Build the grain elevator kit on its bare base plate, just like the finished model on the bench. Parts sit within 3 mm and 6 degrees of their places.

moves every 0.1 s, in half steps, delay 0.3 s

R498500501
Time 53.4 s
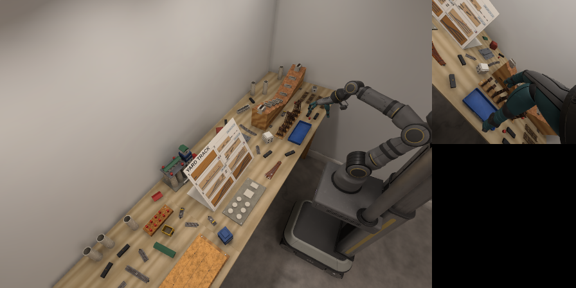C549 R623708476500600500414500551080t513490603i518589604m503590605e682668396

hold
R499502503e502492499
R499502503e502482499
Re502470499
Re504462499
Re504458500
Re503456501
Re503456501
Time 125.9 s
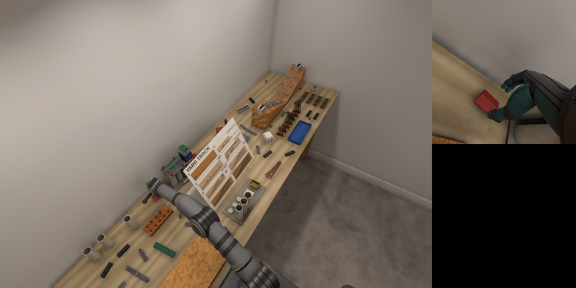C549 R396758391500600500436500577052t513507605i518572605m504572605e475693324

R500544500
R500526500
hold
hold
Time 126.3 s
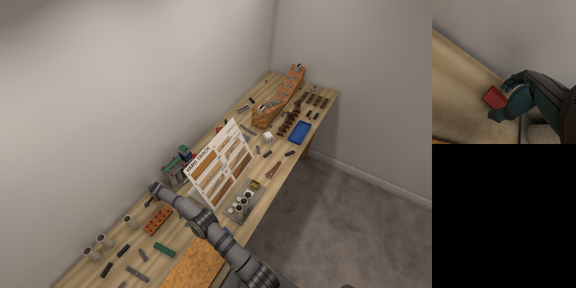C549 R396767390500600500437501577052t513507605i518572605m504572605e473699325

Rt500502500i500497500m500497500
Rt500504500i500494500m500495500
Rm500495500
Rt500504500i500495500m500495500
Rt500504500i500495500m500495500
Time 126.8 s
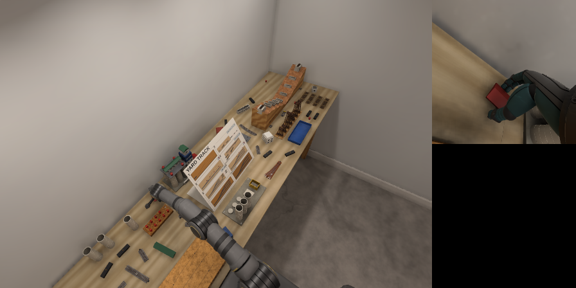C549 R396769390500600500437500577050t513508605i518570605m504571605e473700325

Rt500504500i500495500m500495500
Rt500504500i500495500m500495500
Rt500499500i500501500m500495500
Rt500502500i500499500m499500500
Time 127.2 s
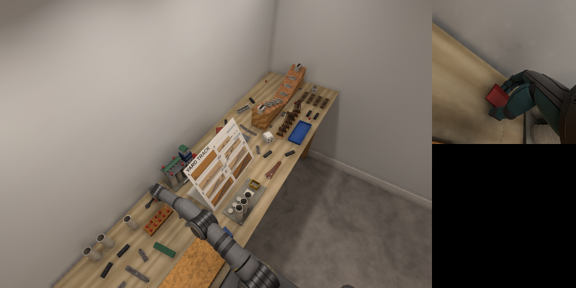C549 R396769390500600500437500577039t513512605i518564605m504565605e473700325

Rt500507499i500497499m500500499
Rt501512498i500494499m500499499
Rt501512498i500493499m500497499
R502496499i500492499m500495499
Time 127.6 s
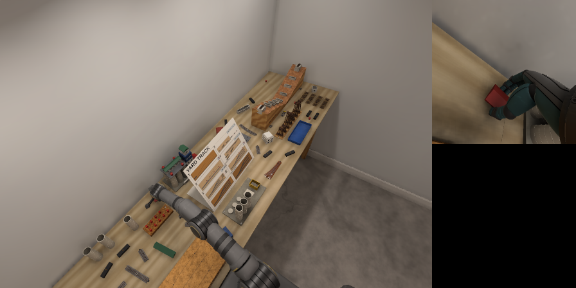C549 R396769390500600500437500577038t513512605i518563605m503563605e473700325

R500482500
R500464500t500510499
R500452500
R503450501
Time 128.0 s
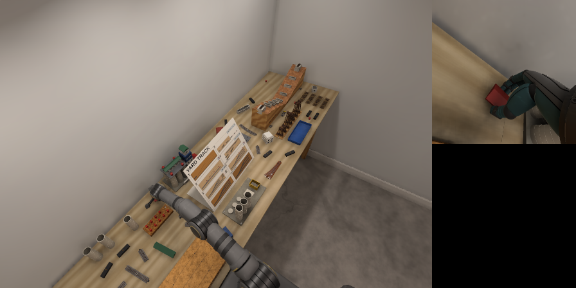C549 R396769390500600500437500577035t513514604i518562605m503563605e473699325

R503466501
hold
R500494500
hold
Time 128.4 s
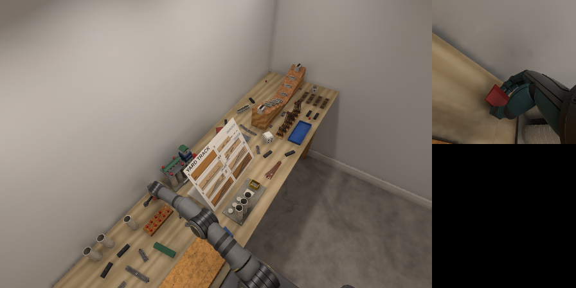C549 R396761390500600500437500577035t513513605i518561605m503562605e474695324

hold
R509478501500502500500e511480502
R519454499500506500500e519456499
R536418499501512502500
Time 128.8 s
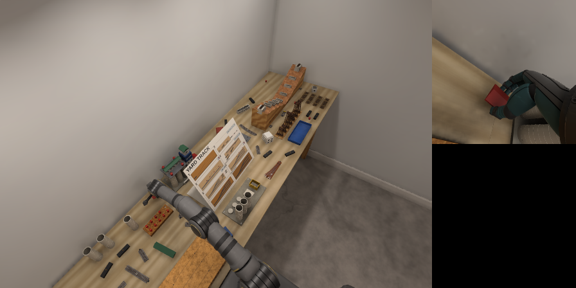C549 R396760390500600500437500577035t513513605i518561605m503562605e474694324

R549394499500516500500
R558372500500518500500
R562362500500520500500
R564356499500520500500
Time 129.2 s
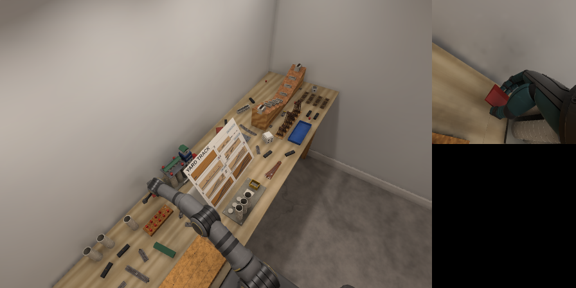C549 R399751390500600500440500580035t513513605i518561605m503562605e478684323

R566354499498522501500
R566354499497522499500
R568354500498522501500
R580364502500524500500
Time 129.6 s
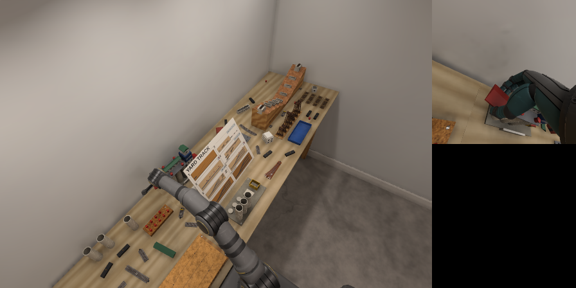C549 R410727390499600500450499586035t513513605i518561605m503562605e486669318

R596378505500528500500
R617404509499532498500
R636430515500534500500
R648460519498536501500
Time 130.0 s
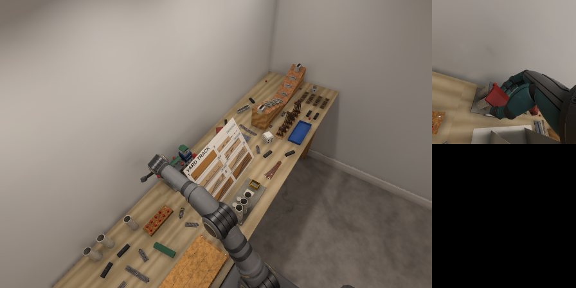C549 R423703390499600500462499593035t513513605i518561605m503562605e493660312

R655482521498536501500t501512498m501497500
R658494522498538501500
R658500522500538500500
R658500522500538500500
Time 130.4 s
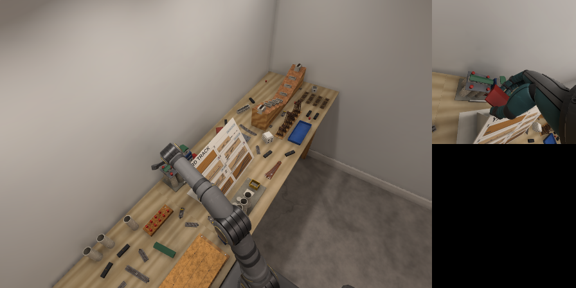C549 R446691392498600500482500598035t513513605i518561605m503562605e503652305

R656502522499536498500
R656508522500536500500
R653520521500538500500
R646546520500538500500
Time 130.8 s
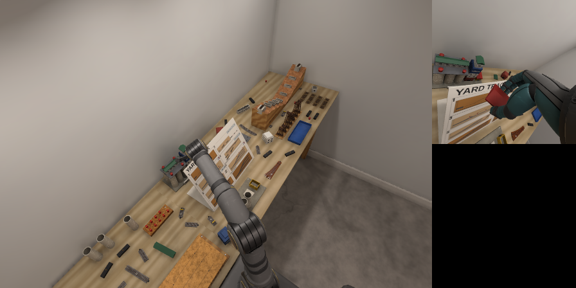C549 R474691396497600500505500600035t513514604i518561605m504563606e511648299

R633570518500536500500
R610602514500532500500
R592622510500530500500
R576636508500526500500
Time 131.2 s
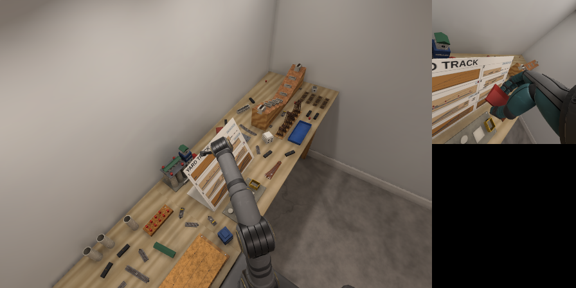C549 R500696400497600501527500596035t513514604i518561605m504563606e515648297

R569640508500526500500
R567644507500524500500
R564644506500524500500e492528563
R560642507500522500500
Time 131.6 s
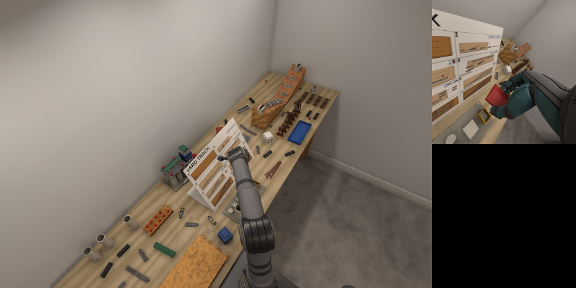C549 R516717401497600501543500590035t513514604i518562605m504563606e515649302

R555634505500522500500
R540610504
R520580501502508499500
R507544502
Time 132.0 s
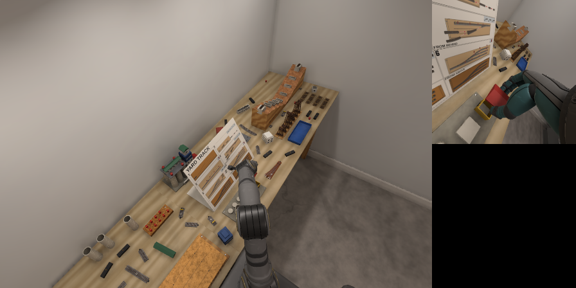C549 R527742403496600501556501583035t513514604i518562605m504563606e513655314

hold
hold
Rt502511498m500496498
hold
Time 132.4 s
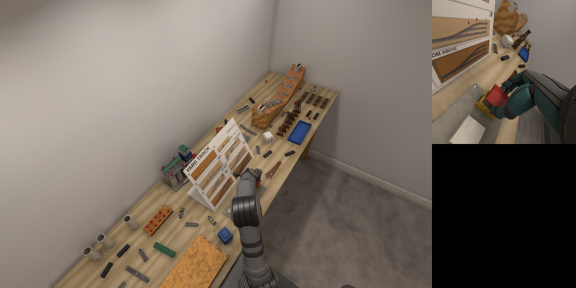C549 R531756403497600502560500580035t513514604i518562605m504563606e510659319

hold
hold
hold
R497500499
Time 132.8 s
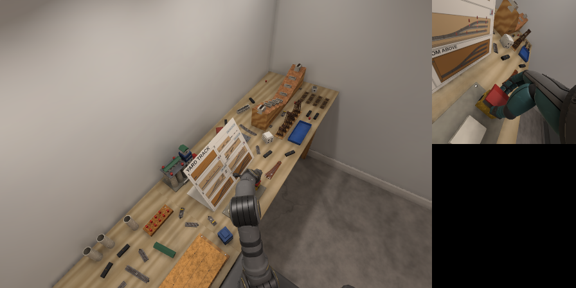C549 R531756403497600502560500580035t514514604i518561605m504562605e509659319

hold
hold
hold
R500508500501500502500
R503518501500500504500
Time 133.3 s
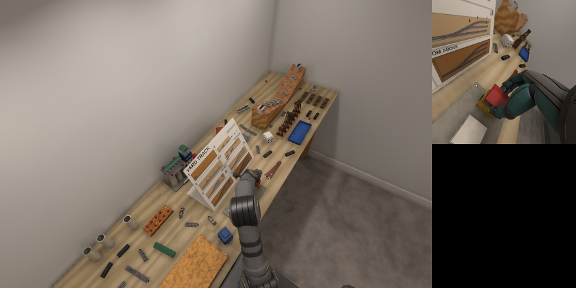C549 R531756403497600502560500580035t514514604i518561605m504562605e509659319

R503524501
R501522502
R500518500
R500516500
R500512500
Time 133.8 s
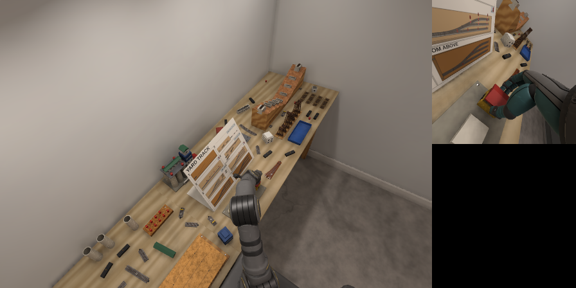C549 R531759403495600502560501580035t514514604i518561605m504562605e509661321

R498506501
hold
hold
Rt500506499i499496499m500498500
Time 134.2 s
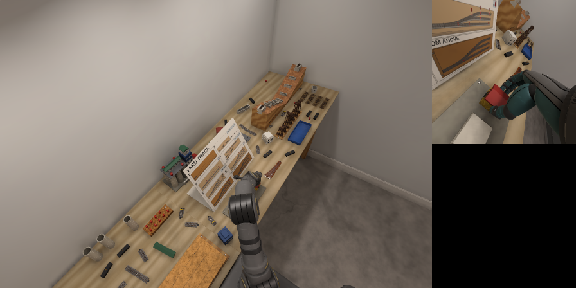C549 R532761403495600502560501580035t514514604i518561605m504562605e508662322

Rt500499500i500499500m500499500
Ri500501500m500501500
Rt500498500i500502500m500502500
Rt500498500i500503500m500503500
Rt500497500i500503500m500503500
Rt500496500i500507500m500506500
hold
Rt499498500
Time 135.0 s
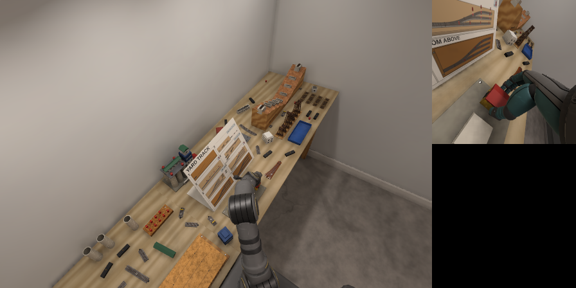C549 R531762403495600502560501580042t514510604i518565605m504565605e508662322

Rt499500500m499502500
R500488500
R500468500
R489436498500496500500
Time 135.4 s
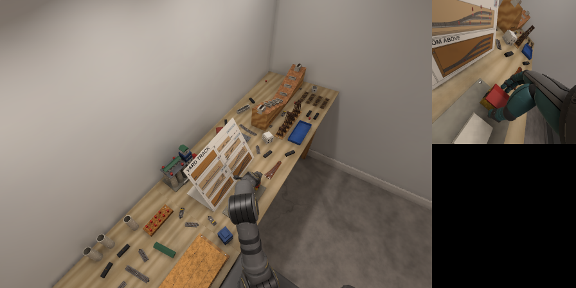C549 R531762403495600502560501580050t513508604i518570605m504570605e508662322

R469406492500490500500
R438392483502482499500i500499500
R404396472501472497500
R380406464501466497500
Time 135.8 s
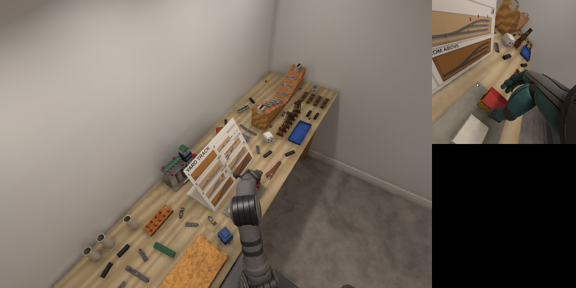C549 R530753403495600502558501581050t513508604i518571605m503571605e511657317

R370414461501462497500
R367416460501462497500
R367416460501460497500
R366416461501460497500
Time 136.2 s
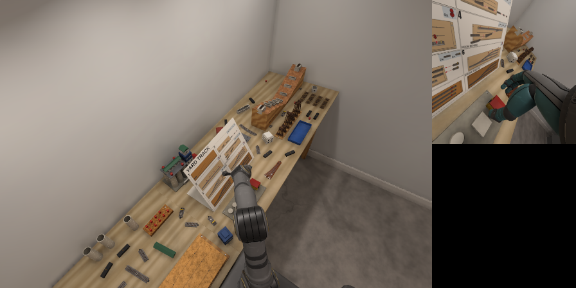C549 R511735397496600503542499591049t513508604i518570605m503571605e512650303

R366416463502460499500
R366416463502460499500
R368416462502460499500
R367416460502460499500
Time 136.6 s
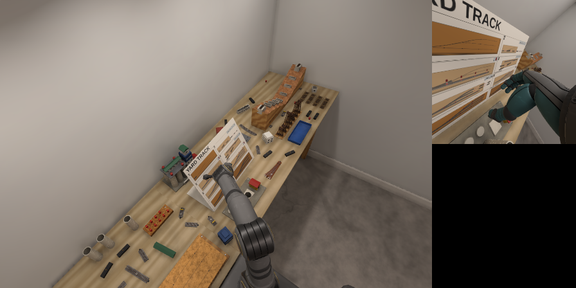C549 R488721390497600503520498598049t513508604i518570605m503571605e513647294

R367416460502462499500
R366416461503462501500
R368416462504460500500
R366420463504460500500
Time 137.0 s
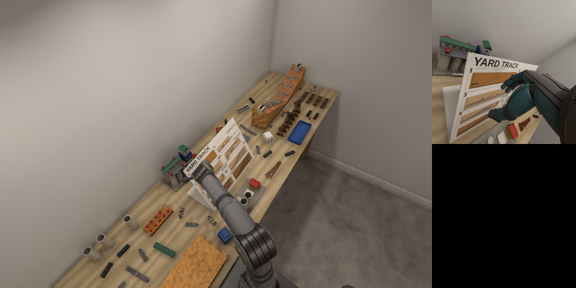C549 R465706383497600504496496600049t513508604i518570605m503571605e513646291

R364428462504458499500
R373468462502462499500
R392530468503468501500
R423594478501478502500
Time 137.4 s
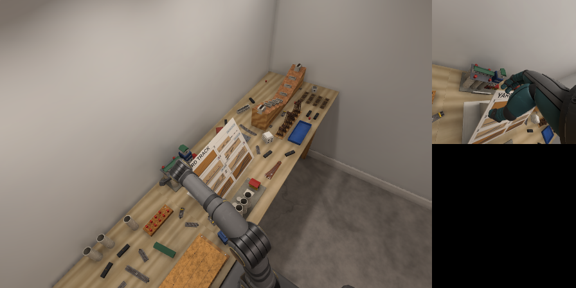C549 R442692377496600506472494596049t513508604i518570605m503571605e508648293

R459636488501488502500
R483652496
R498654501e479514523
R500636500
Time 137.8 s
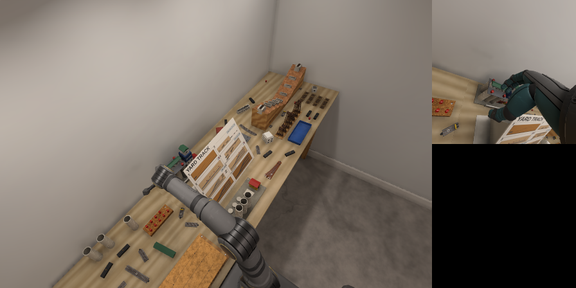C549 R426703372495600506458493590049t513508604i518570605m503571605e502650297

R503606501
R502568499500498500500
hold
hold
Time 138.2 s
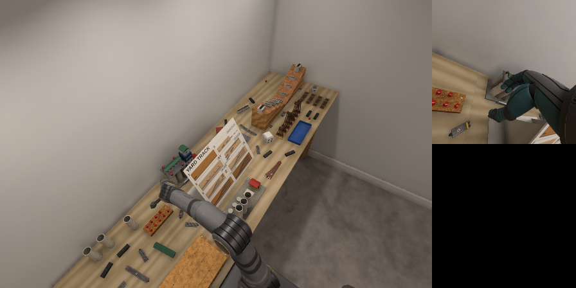C549 R426727372495600506457493590049t513508604i518570605m503571605e498652301

hold
R501500502
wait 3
R501500502
hold
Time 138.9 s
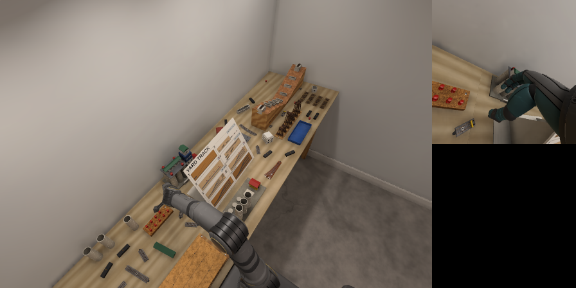C549 R426731372495600506457493590049t513508604i518570605m503571605e497653301

hold
B500504500
B500513500
B500528500
B500542500
B500553500
B500560499
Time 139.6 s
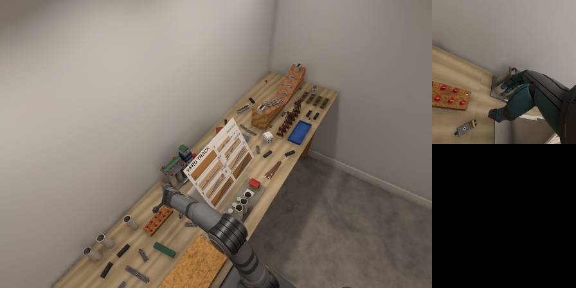C549 R424731369495600505457493590049t513508604i518570605m503571605e494653297

B500563499
B500562500
B500556500
B500547500
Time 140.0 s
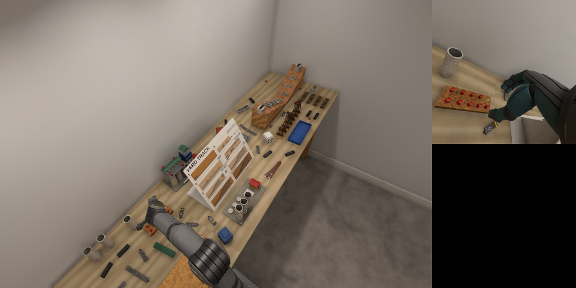C549 R409731349495600506457493590049t513508604i518570605m503571605e480653278

B500535500
B500520500
hold
hold
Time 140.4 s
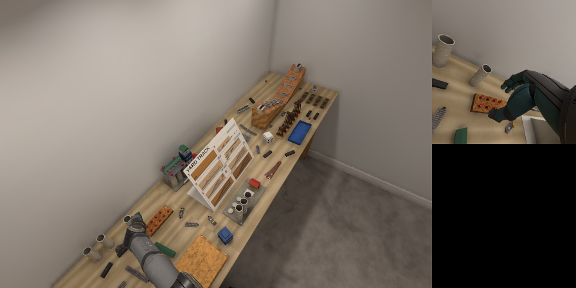C549 R397731332495600506457493590049t513508604i518570605m503571605e468653262

hold
hold
hold
hold
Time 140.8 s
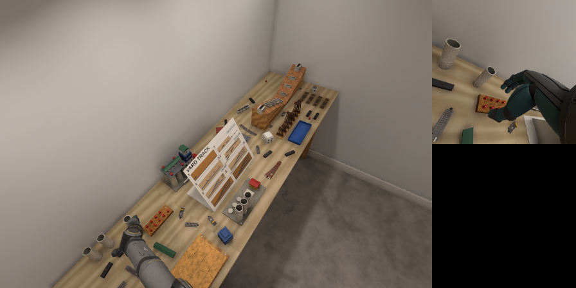C549 R397731332495600506457493590049t513508604i518570605m503571605e467653261

hold
R478498493500494500500
R452498486500486500500
R416498476503476501500
R390498469503468501500
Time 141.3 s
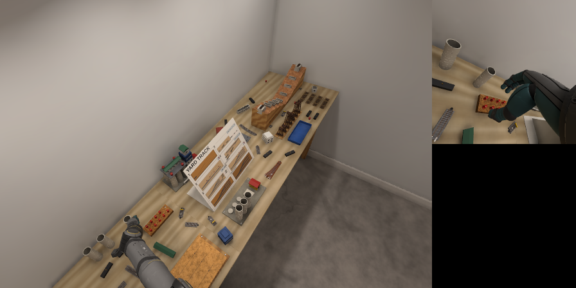C549 R396731331495600506456493590049t513508604i518570605m503571605e467653261

R367496460504460500500
R355494456504456500500
R350494454503456503500
R350494454503456503500
